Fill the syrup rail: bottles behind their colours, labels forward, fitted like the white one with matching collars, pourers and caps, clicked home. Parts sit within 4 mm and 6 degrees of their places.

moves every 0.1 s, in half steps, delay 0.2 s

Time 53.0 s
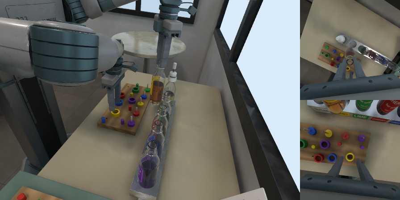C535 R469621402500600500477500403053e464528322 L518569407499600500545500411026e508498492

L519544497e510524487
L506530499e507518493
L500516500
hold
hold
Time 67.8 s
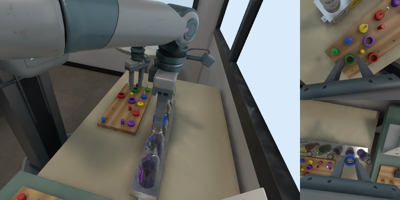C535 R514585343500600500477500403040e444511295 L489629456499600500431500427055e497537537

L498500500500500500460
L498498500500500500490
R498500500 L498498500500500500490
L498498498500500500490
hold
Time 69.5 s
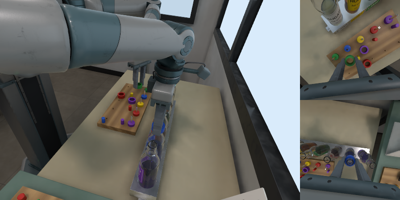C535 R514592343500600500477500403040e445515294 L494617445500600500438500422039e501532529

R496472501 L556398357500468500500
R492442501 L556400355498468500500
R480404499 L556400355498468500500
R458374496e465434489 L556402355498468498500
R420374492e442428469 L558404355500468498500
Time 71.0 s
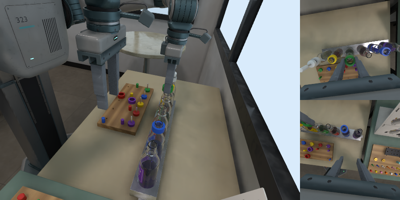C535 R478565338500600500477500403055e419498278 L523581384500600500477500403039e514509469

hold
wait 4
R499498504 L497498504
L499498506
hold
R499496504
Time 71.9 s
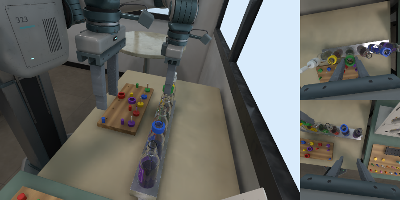C535 R478566338500600500477500403055e419498278 L523582384500600500477500403039e514510469

hold
hold
R498498502
hold
hold
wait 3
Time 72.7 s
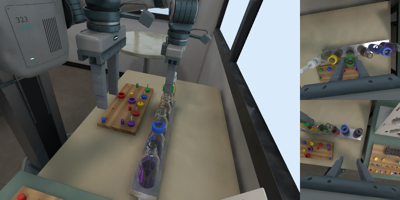C535 R478565339500600500477500403055e419498278 L523582385500600500477500403039e514510469

L498506500
L498512500
L498518500
L498520502
L498520502
L498518502
hold
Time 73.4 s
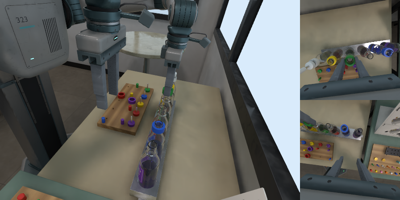C535 R478565339500600500477500403055e419498278 L523585384500600500477500403039e514511469

hold
hold
hold
L500512502
L500524502e503512496
L498532502e503516494
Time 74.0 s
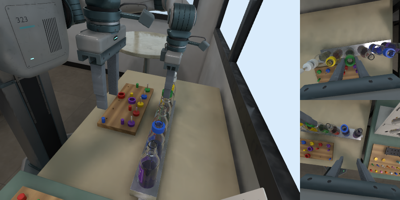C535 R478565339500600500477500403055e419498278 L523587384500600500477500403039e514513469

L498528502e503514494
L498518502
L498508502500500500516
hold
L498494502
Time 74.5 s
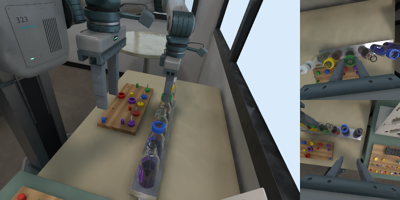C535 R478565339500600500477500403055e419498278 L523592384500600500477500403039e515515469

L498476502
L497454504
L492434511
L484430524
L466458553
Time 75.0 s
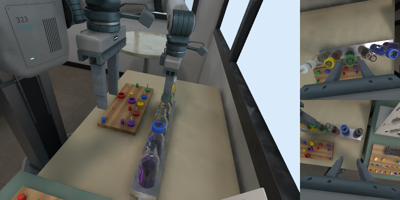C535 R478565339500600500477500403055e419498278 L523590384500600500477500403055e515514469

L449496581500500500495e497488576
L435536606
L425564618500500500493
L423584620
L422596618
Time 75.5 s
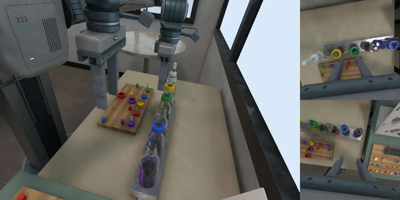C535 R478565339500600500477500403055e419498278 L517584395500600500477500403050e513509480

L426606612
L432610603
L445608583e495562560
L461598557
L475576533
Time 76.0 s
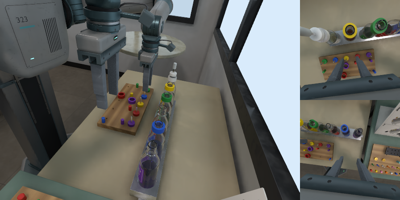C535 R478565339500600500477500403055e419498278 L503603417501600500477500403047e512519500

L485556516
L493534505
L496520501
hold
hold
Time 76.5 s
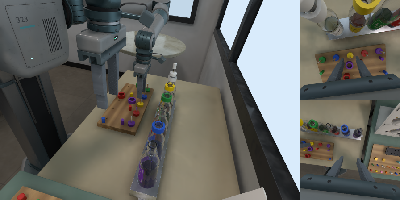C535 R478565339500600500477500403055e419498278 L498618424500600500477500403047e512528504

hold
hold
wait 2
L500528500
L500558500
L500580500
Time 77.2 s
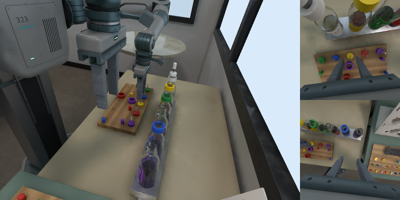C535 R478565339500600500477500403055e419498278 L498619424500600500477500403047e512528504

L500580500e506548485
L500560500
L498534500498500500460
L498512500498500500460
L498502500500500500466
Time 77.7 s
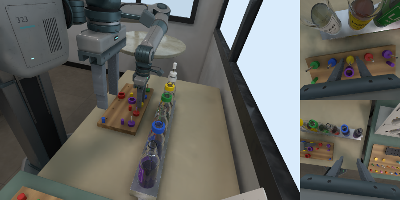C535 R478565339500600500477500403055e419498278 L498632424500600500477500403047e513536502

hold
hold
hold
R497496518500502500500 L498480500
R496494540500504500500 L500456500
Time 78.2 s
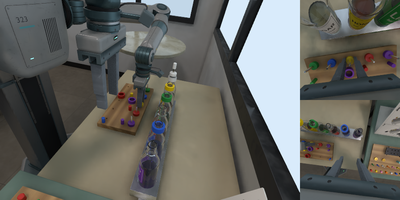C535 R478565339500600500477500403055e419498278 L498633424500600500477500403031e513537502

R493508576500512500500 L507418495
R491526610500518498500e563486552 L516388488
R490548634500524500500e581488567 L532366478
R490562644500528500500e593492581 L547356469
R488572648502532500500e597500592 L559354458
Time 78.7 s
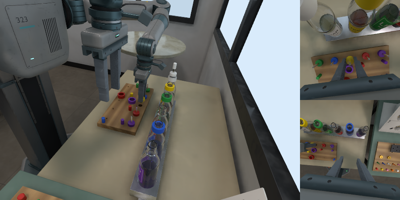C535 R477567350500600500470500404055e424497282 L500621423500600500477500403031e513532503

R487576650502534500500 L566356453
R487576650502536498500 L569356448e496426463
R487576650502538498500 L571358448e495428455
R487576650502538498500 L573366448
R485576650502538500500 L575378449
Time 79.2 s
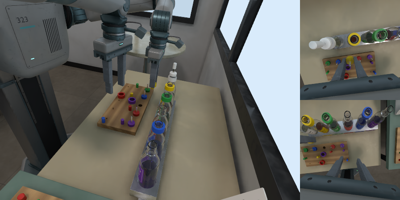C535 R475580376499600499453499412055e442495301 L511596416499600500477500403031e512516500

R487576650502538500500 L567412456
R487576650502538498500e573532643 L556448464
R487578650500536498500e566536650 L538486477
R487578650500534498500e558544652 L524508487
R488582646500532498500e548552649 L513516494
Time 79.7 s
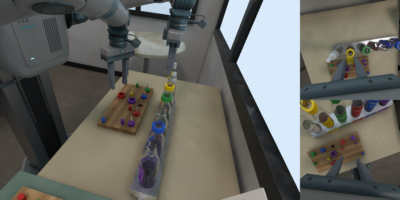C535 R473597408499600500430499429055e459500327 L526575406499600500477500403031e511506490

R487584640502530498500e539558641 L507514495
R491582616502524498500 L503508496
R491576588502518498500
R494562554
R496546528502506498500
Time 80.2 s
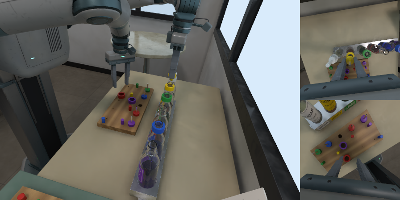C535 R471611433500600499418499443055e468509357 L529577405499600500477500403031e512508488

R499530510
R497518504
R498510500
hold
hold
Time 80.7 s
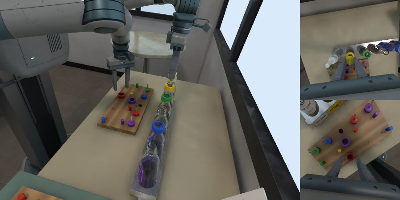C535 R471621440500600500415500448055e470515364 L529578405500600500477500403031e512508488

hold
hold
hold
R496498497 L496498497
R497498495 L497498495
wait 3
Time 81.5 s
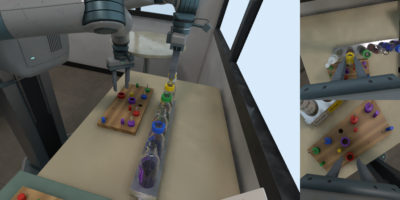C535 R470622440500600500415500448055e470516364 L529578405500600500477500403031e512508488

L496498499
R496498499
hold
R498510498 L496504499
R500534498 L496514499
R501554496e509562493 L496526499
R500564498e512590490 L496534499
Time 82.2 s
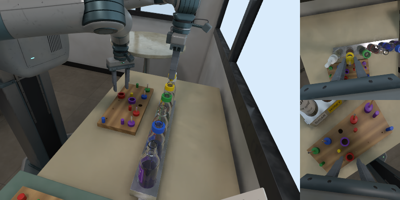C535 R470622440500600500415500448055e470516364 L528578405500600500477500403031e512508488

R498556498e510594485 L496534499
R498536498e506574485 L496530497
R496518499500500500460e503550490 L496522497
R496506499500500500460 L496514499
R498500500500500500460 L496504499498500500510
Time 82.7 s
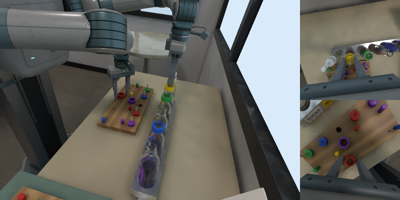C535 R471632439500600500415500448054e472529362 L528585405500600500477500403031e513511488

L496500499
hold
hold
hold
hold
L498482500
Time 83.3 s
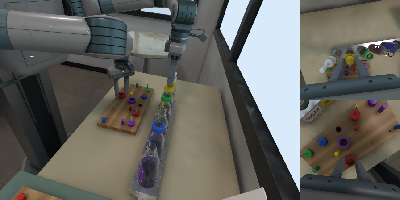C535 R471633439500600500415500448039e472532362 L528586405500600499477499403041e514511488

L498470500
L498466500
L496476499502500500471
hold
L498498500
L498506498
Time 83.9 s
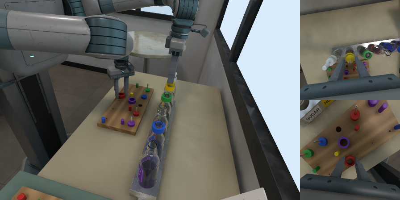C535 R471633439500600500415500448039e472532362 L528582405500600499477499403041e513509489

L498514500
L496530499
L496542499
L496544499
L498540500
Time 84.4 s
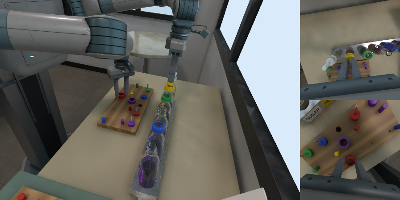C535 R471633439500600500415500448039e472532362 L528583405500600500477500403012e513510488

L498520500
R503496496 L498498500502500502500
R501478496 L496478499e496486499
R503454492500498500500 L496454499e494474501
R512424474500492498500 L496412499e488454500
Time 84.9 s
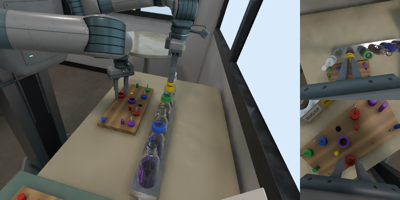C535 R471633440500600500415500448039e472532362 L528583405500600500477500403012e513511488

R526404445500484498500 L493380503500500500510e484442502
R545400414500474500500 L491366521
R561402390500468500500 L489374543500500500519
R571410375500462502500 L487408583
R575416368498460500500 L486448617500500500508
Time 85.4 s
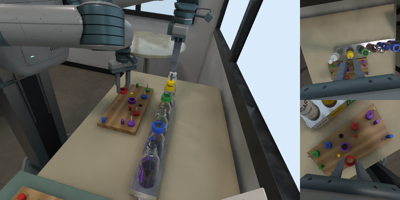C535 R475620433500600500419501442039e471523353 L528568406500600500477500403022e511502489

R577420366498458500500 L482488643e468510631
R577420364498456500500 L479514653
R576420362500456500500 L477532650
R578422360500456500500 L479540640
R578422360500456500500 L483538615
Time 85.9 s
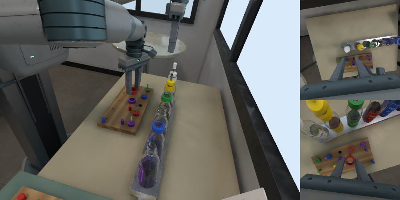C535 R490603408500600500437500422039e465515330 L526558427500600499477499403040e505500509

R578424360498456500500e460480429 L487534585
R578424362498460500500e463482440 L490522551
R575424364498462500500e467484451
R567432379500470498500e475486464
R556446397500476498500
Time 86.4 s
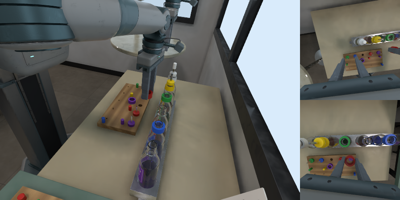C535 R506589382499600500462500408039e457511313 L523565449500600499477499403040e497508529

R539472431
R526498461498492500500
R515512484 L498498502
R507514493
hold
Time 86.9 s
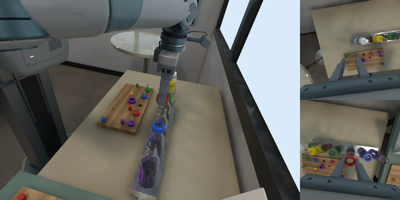C535 R517580364500600501476501403039e453509307 L523565450500600500477500403040e497508530

R498502498500500498500
hold
hold
hold
hold
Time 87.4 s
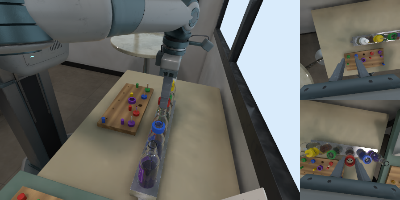C535 R519582363500600500477500403039e454510307 L523565450500600500477500403040e497508530

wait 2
R498506500
R498512500
R498518500
R498520500
R498520500
R498518500
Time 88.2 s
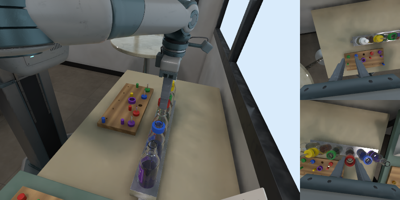C535 R519583363500600500477500403039e454511307 L523565450500600500477500403040e497508530

R496512499
hold
hold
hold
hold
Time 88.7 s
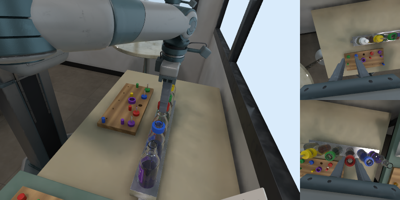C535 R519587363500600500477500403039e454513307 L523565450500600500477500403040e497508530

R498512498
R498524498
R498532498
R496528499
R496518499
R496508499500500500516
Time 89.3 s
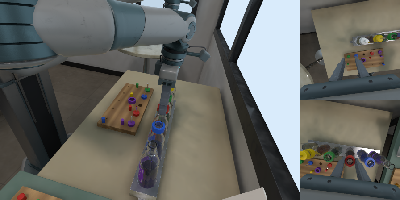C535 R519590363500600500477500403039e455515307 L523565450500600500477500403040e497508530

hold
R498496500
R498476500
R496456501
R491436509
